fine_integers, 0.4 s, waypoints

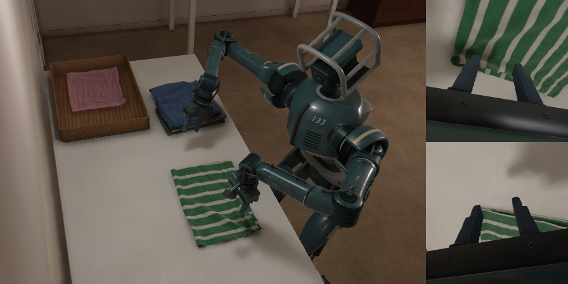R 404 -303 903, 31 0 -95, -95 0 -31, 45. L 435 89 887, 0 -16 -99, 1 -99 16, 50. Base. Camera 1126 909 2097, -42 -62 -66, -86 51 7
40353,-30263,90286,-20550,20513,-3257,4490,43532,8855,88650,29815,131,-23,5012,0,0,0

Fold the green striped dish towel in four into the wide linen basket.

40368,-30230,90294,-20552,20511,-3265,4490,43538,8912,88607,29812,131,-27,5012,1473,-4047,447
